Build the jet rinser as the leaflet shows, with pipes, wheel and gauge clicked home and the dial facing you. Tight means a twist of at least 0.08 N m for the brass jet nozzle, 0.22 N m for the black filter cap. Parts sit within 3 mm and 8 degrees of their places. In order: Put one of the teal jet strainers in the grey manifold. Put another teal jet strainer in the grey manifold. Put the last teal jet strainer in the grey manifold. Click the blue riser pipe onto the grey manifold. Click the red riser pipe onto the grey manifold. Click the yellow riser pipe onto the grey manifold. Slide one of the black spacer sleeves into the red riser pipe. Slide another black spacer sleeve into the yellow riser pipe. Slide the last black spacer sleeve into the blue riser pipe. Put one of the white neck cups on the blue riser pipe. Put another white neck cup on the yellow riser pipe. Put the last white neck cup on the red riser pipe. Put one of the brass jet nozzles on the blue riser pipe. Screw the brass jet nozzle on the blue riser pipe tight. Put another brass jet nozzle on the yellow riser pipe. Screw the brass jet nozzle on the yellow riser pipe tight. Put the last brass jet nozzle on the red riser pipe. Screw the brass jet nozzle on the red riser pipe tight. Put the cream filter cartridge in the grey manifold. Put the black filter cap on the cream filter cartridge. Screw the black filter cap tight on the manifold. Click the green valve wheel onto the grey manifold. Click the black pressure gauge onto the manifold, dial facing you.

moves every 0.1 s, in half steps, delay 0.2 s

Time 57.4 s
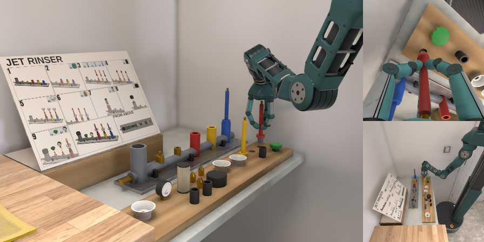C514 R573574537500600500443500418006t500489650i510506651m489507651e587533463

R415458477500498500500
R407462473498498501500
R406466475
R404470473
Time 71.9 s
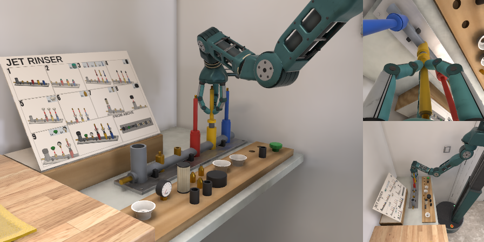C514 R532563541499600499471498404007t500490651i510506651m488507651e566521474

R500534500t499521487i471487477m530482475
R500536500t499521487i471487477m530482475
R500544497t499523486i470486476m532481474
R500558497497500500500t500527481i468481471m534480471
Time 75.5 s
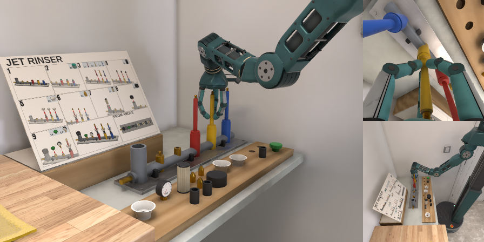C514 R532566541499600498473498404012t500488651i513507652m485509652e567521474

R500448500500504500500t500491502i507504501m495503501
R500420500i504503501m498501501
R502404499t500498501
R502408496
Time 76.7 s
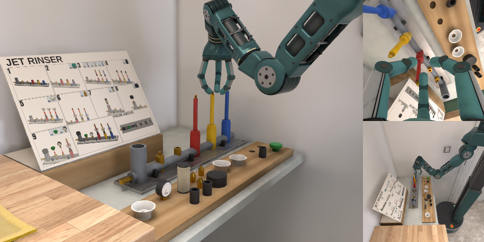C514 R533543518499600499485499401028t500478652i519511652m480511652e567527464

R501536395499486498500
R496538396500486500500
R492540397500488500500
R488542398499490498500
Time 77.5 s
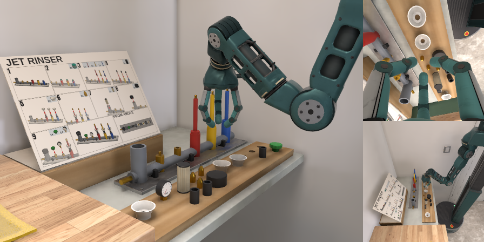C514 R532558478500600500500500400028t500478652i519511652m480511652e579538440

R473554405498502501500
R471556409498504501500
R472558417500506500500
R477554436500506500500
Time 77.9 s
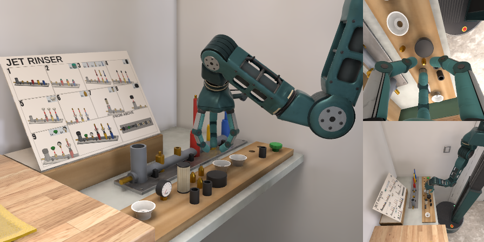C514 R526569459500600500500500400028t500478652i519511652m480511652e584540432

R485542458
R493524480498502501500
hold
hold
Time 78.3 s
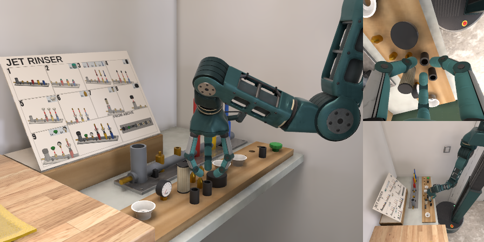C514 R523579447501600500496500400028t500478652i519511652m480511652e585540429

hold
hold
R498520501
R498538501
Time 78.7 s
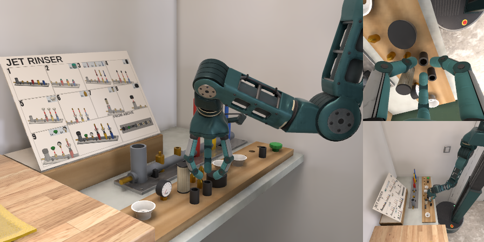C514 R522579447500600500496500400028t500478652i519511652m480511652e585540429

R500540500
R500528500
R500514500
hold
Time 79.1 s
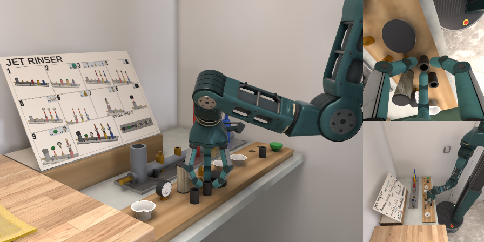C514 R522586447500600500496500400028t500478652i519511652m480511652e586541429

R500500500
hold
Rt500503500i499499500m502499500
Rt500505500i497498500m504498500
hold
Rt500503500i497498500m503498500
Rt500502499i497498499m503498499
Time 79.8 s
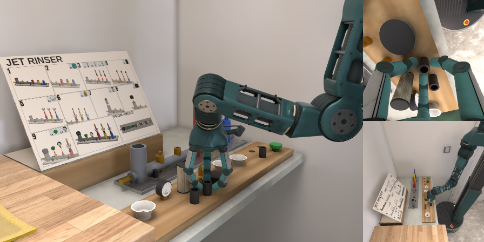C514 R522587447500600500496500400023t500481652i518510652m483510652e586541429

Rt500507497i492495496m509495496
Rt500511495i486492493m514492492
Rt500512494i485491492m515491491
R500498500i486492492
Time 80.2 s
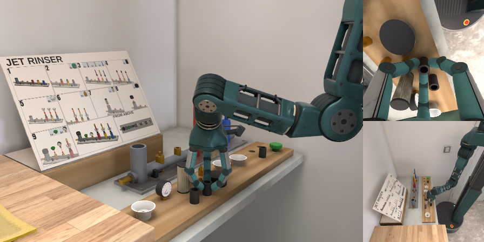C514 R522587447500600500496500400019t500483652i516509652m484509652e586541429

R500492500
R500482500t500510495
R500468500
R500462500
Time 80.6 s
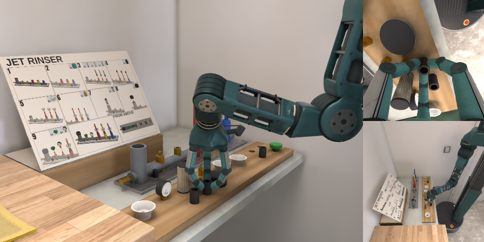C514 R522586447500600500496500400016t500485651i515508651m485509652e586541429

R500472500
hold
R500498500
hold
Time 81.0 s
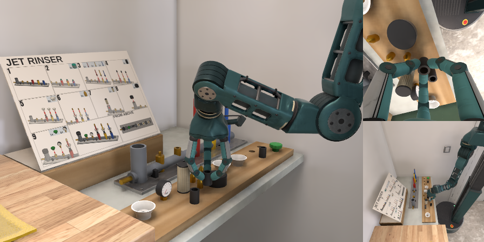C514 R522580447500600500496500400016t500485651i515508651m485509652e585540429

R500496503
R499478511500498500500
R498456525500496500500
R496438548500492500500
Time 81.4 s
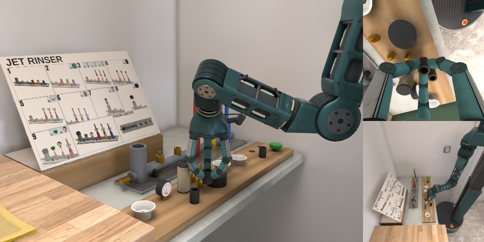C514 R522579447500600500496500400016t500485651i515508651m485509652e585540429

R495432569500486500500
R495430585500484500500
R495434590500484500500
R493438592500486500500
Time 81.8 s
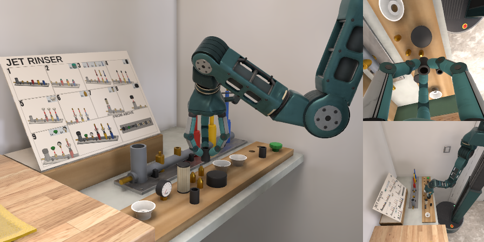C514 R521565460500600499505499400016t500485651i515508651m485509652e579539433

R493442592502488499500
R495444593502492499500
R494446596
R493448597
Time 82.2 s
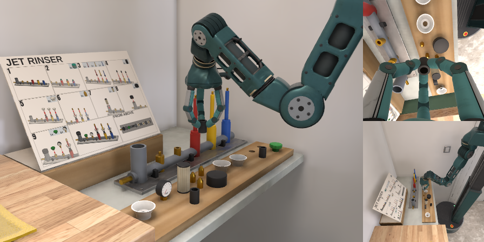C514 R520553479501600499513499401016t500485651i515508651m485509652e570535442

R493452597501504502500
R494452599501510502500
R494454599500514500500
R494458599502516499500
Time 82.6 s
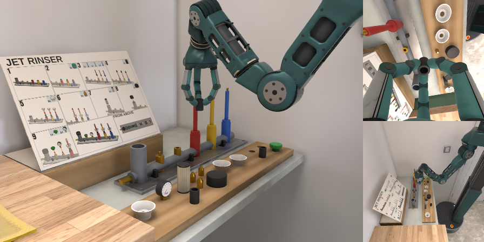C514 R519542499500600499511499401016t500485651i515508651m485509652e562528454

R493466597503518500500
R494480580501516502500
R496494558501512502500i486493493m515491491
R499508530
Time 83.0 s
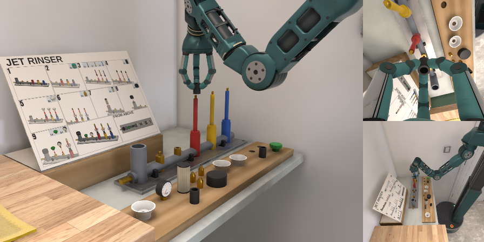C514 R517536516501600499500499400016t500485651i515508651m485509652e557521465

R501512510i486494493
R500510500
R499504498
hold
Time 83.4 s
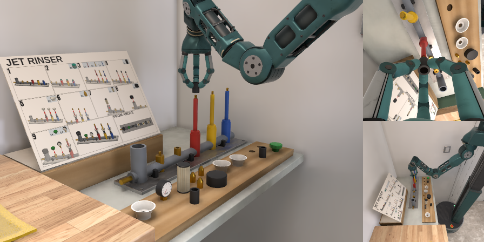C514 R517537522500600500497500400016t500485651i515508651m485509652e556518469

Ri486494492
Ri486494492
R500504500i486494492
R502508499i486494493
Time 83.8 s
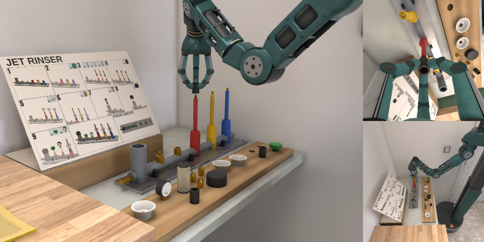C514 R517537522500600500497500400016t500485651i515508651m485509652e556518469

R502512499i486494493
R500514500i486494493m515491491
R500518500i486494493
R500520500i486494493m515491491
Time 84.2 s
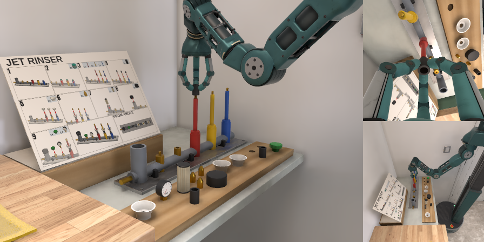C514 R517539522500600500497500400016t500485651i515508651m485509652e557519468

R500530500i486494493m515491491
R500544500i486494493m515491491
R500562500i486494493m515491491
R500572500i486494493m515491491
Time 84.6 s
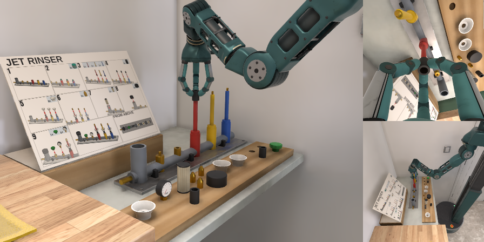C514 R517546522500600500497500400016t500485651i515508651m485509652e559521466

R502574499i486494493m515491491
R500568500i486494493m515491491
R500556500i486494493m515491491
R500544500i486494493m515491491
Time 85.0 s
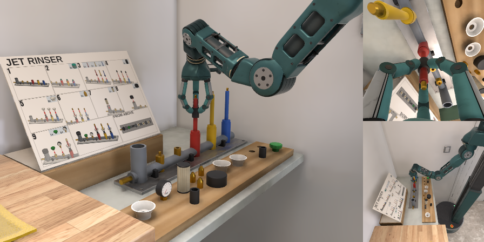C514 R517560522500600500497500400016t500485651i515508651m485509652e562525463

R500528500i486494493m515491491
R500516500i486494493m515491491
Ri486494493m515491491
R500502500i486494493m515491491
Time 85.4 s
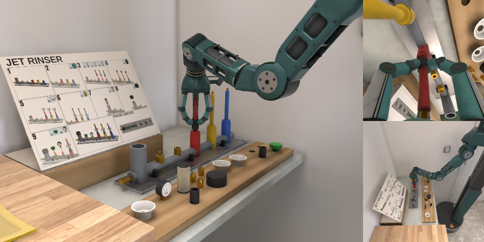C514 R517567522500600500497500400016t500485651i515508651m485509651e564526462

Ri486494493m515491491
Ri486494493m515491491
Rt500507497i489496495m512493494
Rt500502499i496498499m504497498
Rt500499500i501500500m499500500
R500500500500498500500t500499500m499501500
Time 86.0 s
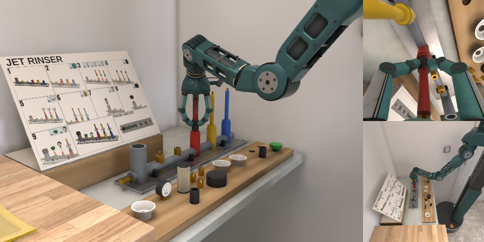C514 R517567522500600500497500400017t500484652i515509651m485509652e564526462

R500496500t500498500i501501500m499501500
R500476500500500500500t500498500i502501500m498501500
R500448500500502500500t500494500i505503500m495503500
R500420500t500494500i505503500
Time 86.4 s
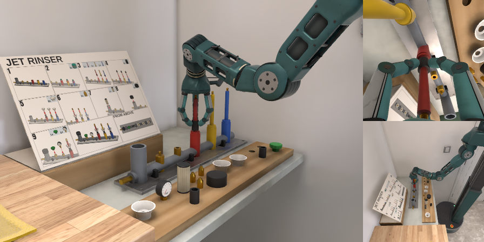C514 R517566522500600500497500400022t500482652i517510652m483510652e564526462

R500404500t500495500
R502402499t500497501i502501501
R500414494499498498500
R498438470499490498500
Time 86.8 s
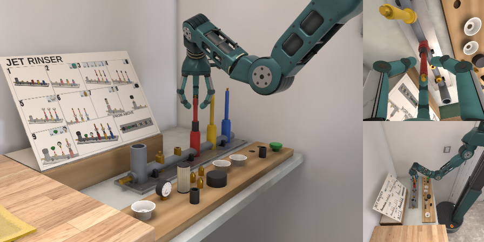C514 R517548522500600500497500400033t500475652i521512652m478512652e560522465

R497460440499480498500
R498484413500470500500
R496498399500466500500
R497510390499462498500
